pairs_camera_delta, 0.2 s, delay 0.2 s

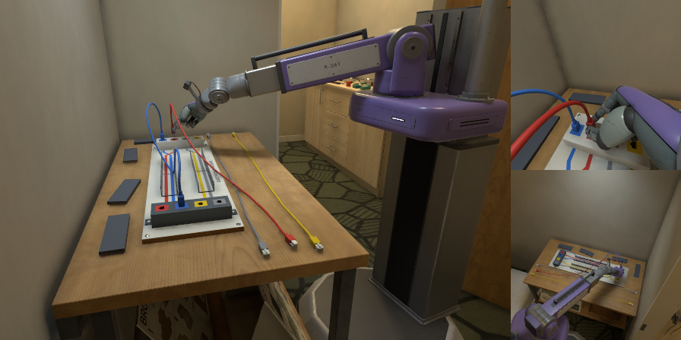R -283 -148 1202, -65 75 10, -24 -33 91, 0, tips 16 36 122, 16 60 122, 7 32 70, -8 29 64, -17 31 56. Base. Camera 349, 0 -94 -35

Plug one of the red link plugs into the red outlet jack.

position x=+2 y=+5 z=+2 rotation rx=+0.0 ry=-2.1 rz=+3.4 thumb thumb_x=+4 thumb_y=+22 thumb_z=-10 index index_x=+2 index_y=-16 index_z=-5 middle middle_x=+0 middle_y=+0 middle_z=+0 ring ring_x=+0 ring_y=+0 ring_z=-1 little little_x=+1 little_y=+0 little_z=+1 | base forward=+0 left=+0 turn_left=+0.0
